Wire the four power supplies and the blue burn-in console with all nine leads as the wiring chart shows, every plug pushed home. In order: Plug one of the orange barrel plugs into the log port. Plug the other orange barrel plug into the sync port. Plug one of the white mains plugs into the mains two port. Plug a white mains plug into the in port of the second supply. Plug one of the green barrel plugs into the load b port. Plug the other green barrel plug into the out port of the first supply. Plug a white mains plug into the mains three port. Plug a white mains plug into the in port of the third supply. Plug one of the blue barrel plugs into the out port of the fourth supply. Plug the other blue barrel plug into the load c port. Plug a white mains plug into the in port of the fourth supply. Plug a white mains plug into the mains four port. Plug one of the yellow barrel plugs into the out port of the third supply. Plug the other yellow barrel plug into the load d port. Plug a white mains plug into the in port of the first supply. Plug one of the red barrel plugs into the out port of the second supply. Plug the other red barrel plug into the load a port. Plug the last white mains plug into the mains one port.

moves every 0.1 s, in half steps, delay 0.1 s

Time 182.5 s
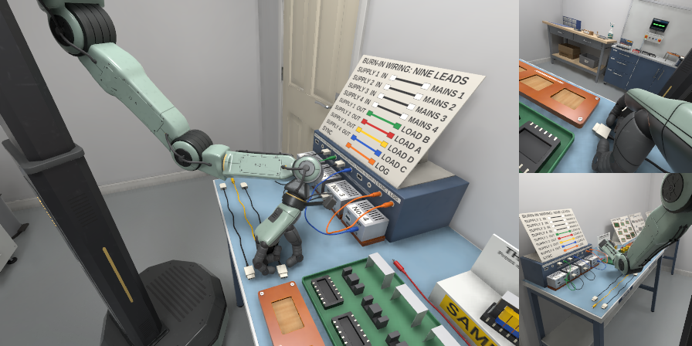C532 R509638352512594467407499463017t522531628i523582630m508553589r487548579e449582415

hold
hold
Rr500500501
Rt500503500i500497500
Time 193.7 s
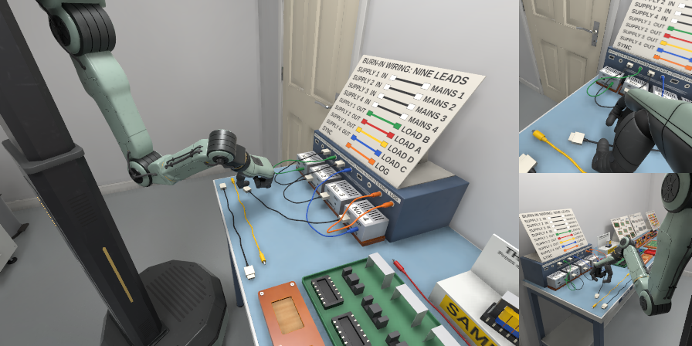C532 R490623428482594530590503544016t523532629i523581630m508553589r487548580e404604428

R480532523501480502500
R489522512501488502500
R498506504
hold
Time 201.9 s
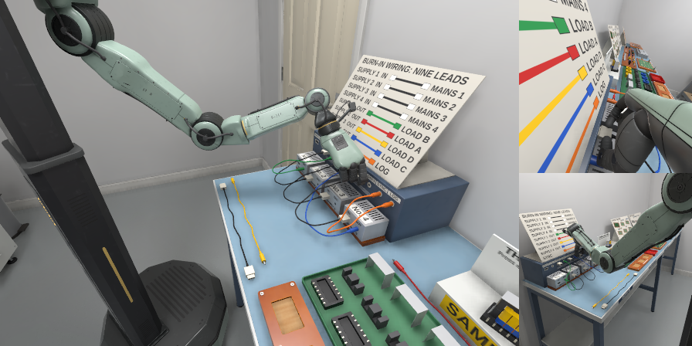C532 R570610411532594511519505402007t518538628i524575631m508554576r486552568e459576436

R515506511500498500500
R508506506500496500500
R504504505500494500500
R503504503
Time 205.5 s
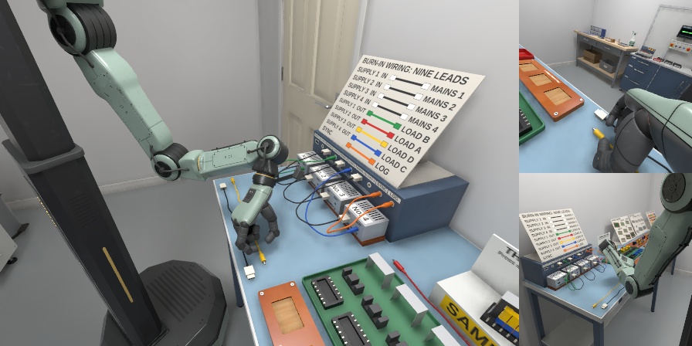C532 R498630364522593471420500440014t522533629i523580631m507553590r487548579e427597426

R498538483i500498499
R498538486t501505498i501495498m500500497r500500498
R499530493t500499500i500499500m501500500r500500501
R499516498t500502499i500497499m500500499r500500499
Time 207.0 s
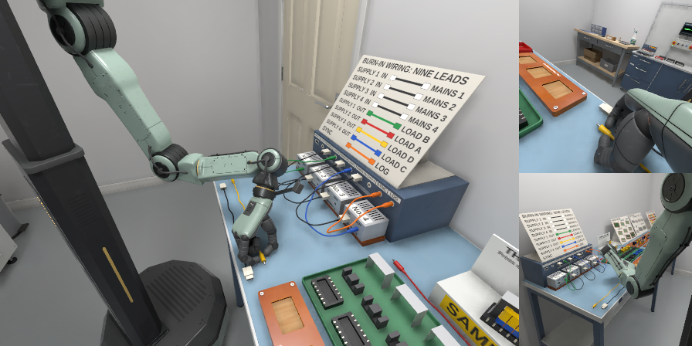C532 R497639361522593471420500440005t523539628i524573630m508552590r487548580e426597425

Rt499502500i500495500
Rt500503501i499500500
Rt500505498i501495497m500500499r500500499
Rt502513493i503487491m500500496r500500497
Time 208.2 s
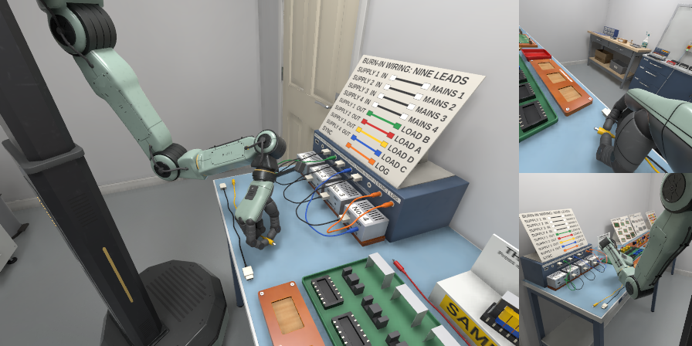C532 R502626366527593477430503428000t522543628i525566630m508553580r487549572e426597426

R547454533506466498500m500501497r500501497
R551460535506464498500t502508496i501491495r500501498
R554466535506464498500r500502498
R555468537507464499500r500501499
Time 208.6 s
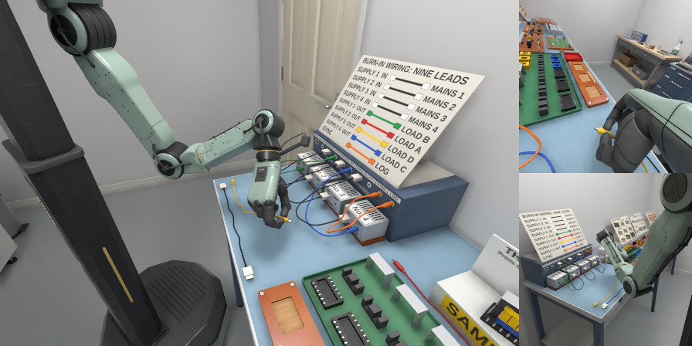C532 R513616375533594490452507412000t522543627i525566630m508553576r486551568e429596427

R555468537507464499500t502511495i502490494
R555476537507464499500t503513494i503487493
R553488537507464499500t503516492i503485491
R548506535507464499500t504518490i504483489
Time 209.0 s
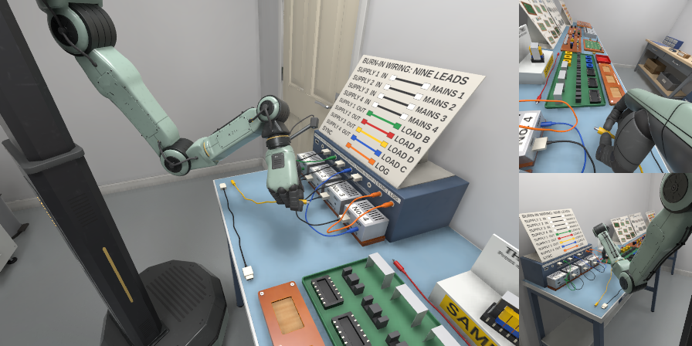C532 R526610384534594504478512403000t522543627i525566630m508554576r486552567e434594427

R544524536508464501500t504520489i504482488
R540540537508464501500t504521488i504481487
R538548536507464499500
R536552533506468500500
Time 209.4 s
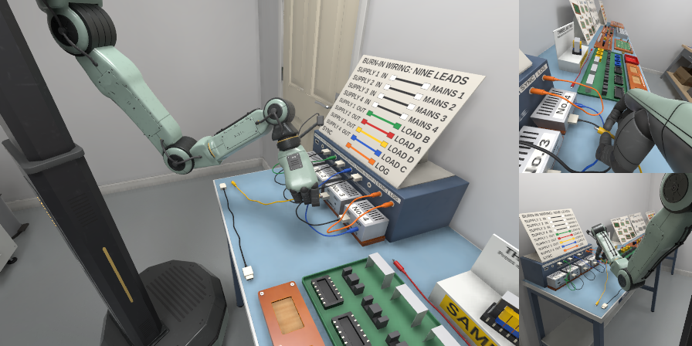C532 R536614392529594519506518402000t522543628i525566630m508554576r486552567e436592427

R533552529506472500500
R528548523504480499500
R522544513503490500500t503522488i505478486
R511528507502496499500
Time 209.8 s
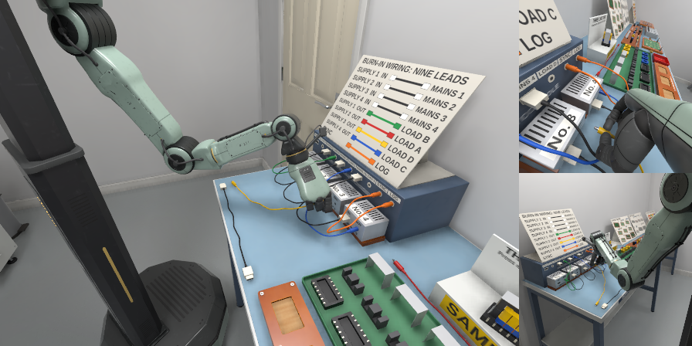C532 R543625399523593528527522406000t522543628i525566630m508554576r486552567e437592427

hold
Rt503523487
R499500498t503519490i504482488m500501499
Rt502515493i503485491m500501498r500501499
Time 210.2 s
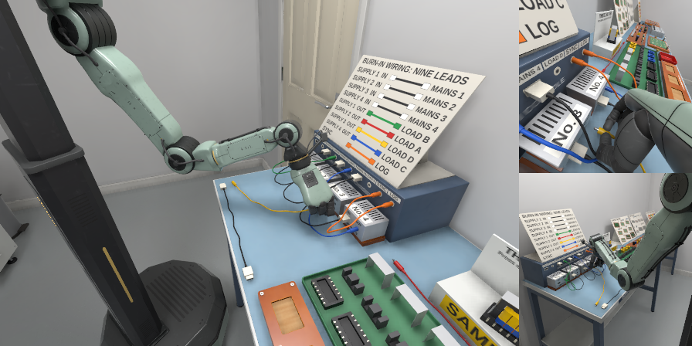C532 R545629400523593529528522407000t522543628i525566631m508554576r486552567e437592427

Rt502511495i503488494
R511502504497500503500
R521502506492502507500t502512494i500488493m500500501r500500501
R521502506
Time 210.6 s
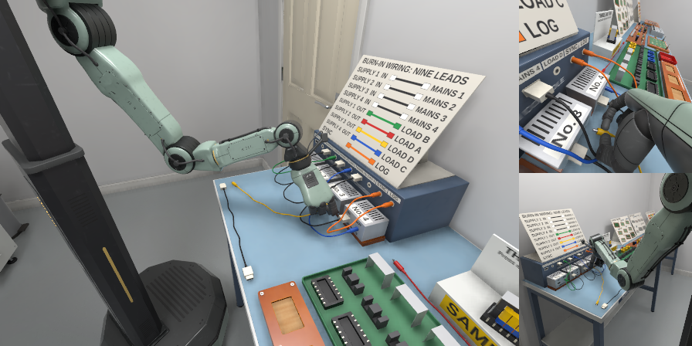C532 R546629400523593528528521407000t521542629i530564631m508555574r486553566e438592427

R514500504
R508500503
R507498502
R507498502
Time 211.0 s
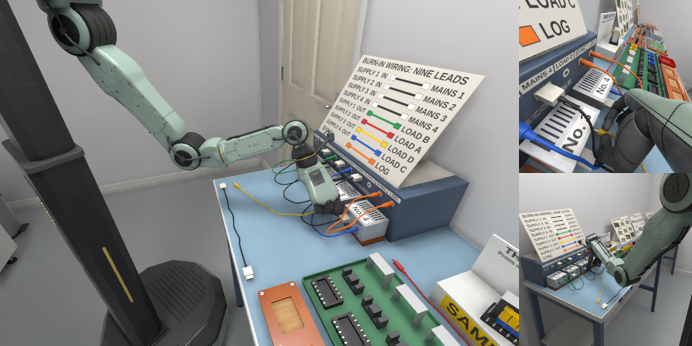C532 R549629401521594526527520406000t521542629i527565631m508555575r486553567e442589428

R508498503t503514493i501487492r500499500
R508498503t504516492i501485491
Rt504519490i503483489
Rt504521489i504481487
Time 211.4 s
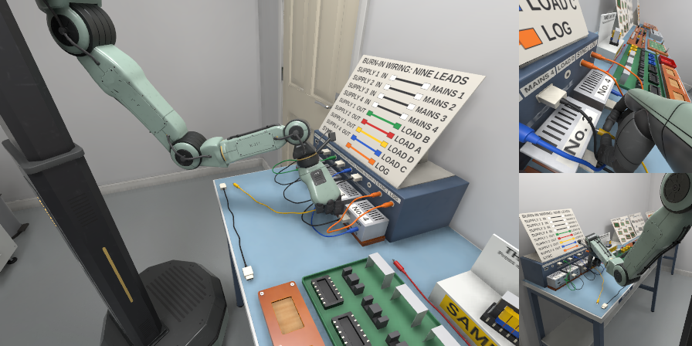C532 R550629401521594526527520406000t520543629i525565632m508555575r486552567e443589428

Rt505523487i505479485
Rt505525485i505477483
R508500506
R515500511500502500500
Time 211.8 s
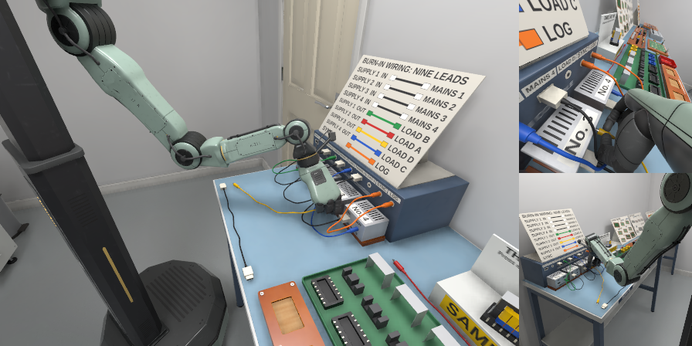C532 R550629401521594526527520406000t520543629i525566632m508555575r486552567e443589428

R517500514500504500500
R520498517500504500500
R523498517500504500500
R520500514
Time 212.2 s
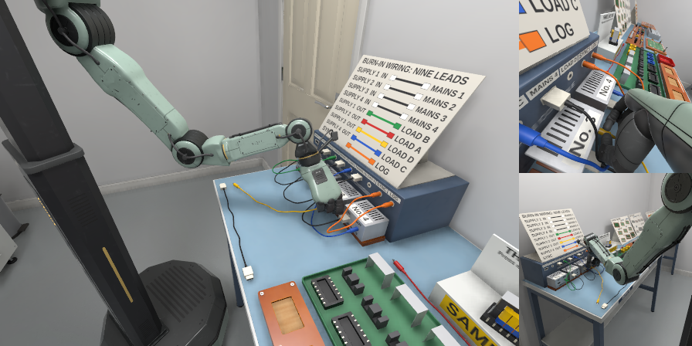C532 R552629402522594525524520405000t520544629i525566632m508555575r486552567e445587429

R520500517
hold
R518500511
R511502507500496500500
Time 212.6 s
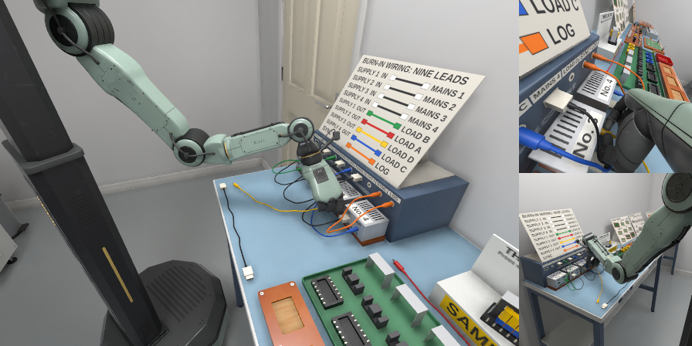C532 R552629403522594525522520405000t518545628i525567632m508555575r486552567e446587429

R510502505
R510502505
R510502505
hold
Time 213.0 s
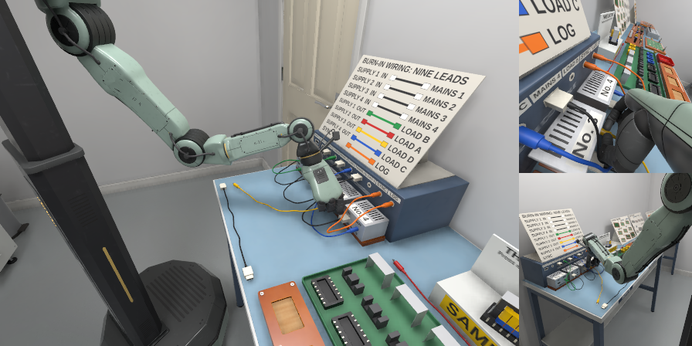C532 R552629403521594525523520405000t519545628i525567632m508555575r486552567e445587429

Rt507523486i505475482m500500501
R505500503t506518489i504480486m500499503r500499502
R500500500t504506496i501494494m500499507r500497507
R500500500t503494500i499507498m500498510r500499509
R498498501t503492501i499510499m500500507r500500508
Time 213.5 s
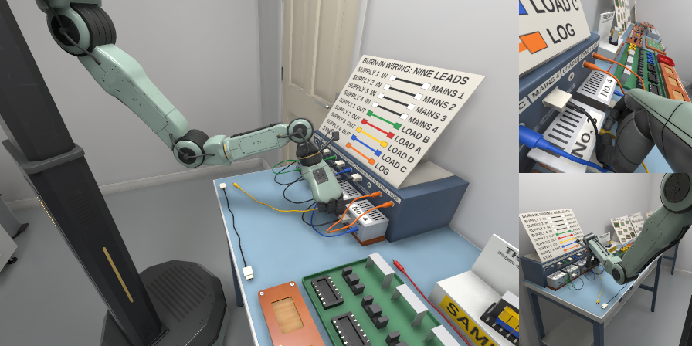C532 R552629402521594525524520405000t520544628i524567631m508553580r487549572e445587428

R490486498t503492501i499510500m500500503r500499506
R481474493t501494500i499505500m500500503
R467464492500494500500i500501500m500499504
R454458492499486498500t499500500i500499500
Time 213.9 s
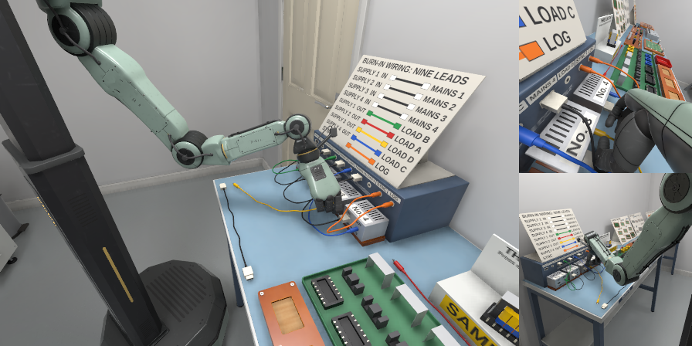C532 R549625402521594525525520405011t523535628i523577630m508553587r487548579e444588428

R452450496499478498500t499502500m500500502
R453444501499468498500
R456444504499464498500t500501500
R457448505499462498500
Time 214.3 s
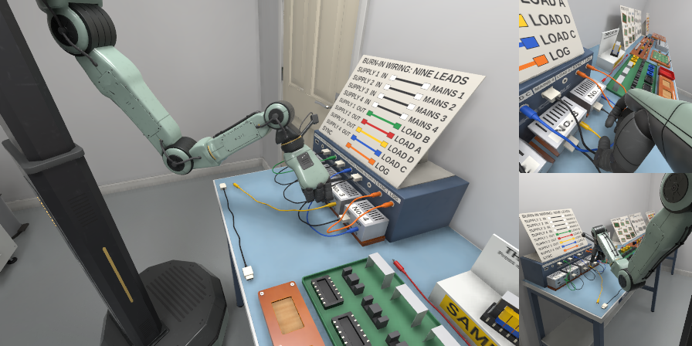C532 R538613401518594527543518411009t522536628i524577630m508552590r487548580e436593427

R458462510497462497500
R458476515497462497500
R454494521499462498500
R454508526500462497500
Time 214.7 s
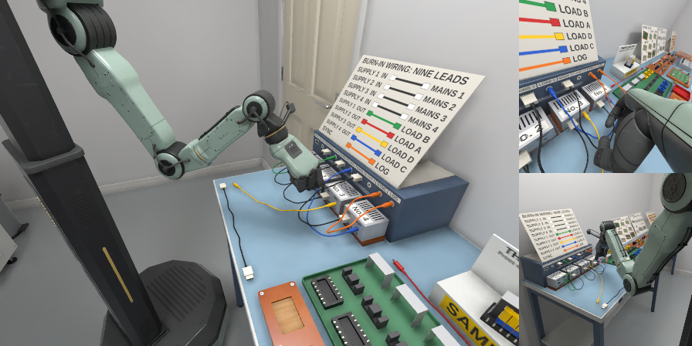C532 R528606404512595529567514427009t522536628i524577630m508552590r487548580e430596425

R454516529500462497500
R454518529500462497500
R454518529502462496500
R454516529502462496500
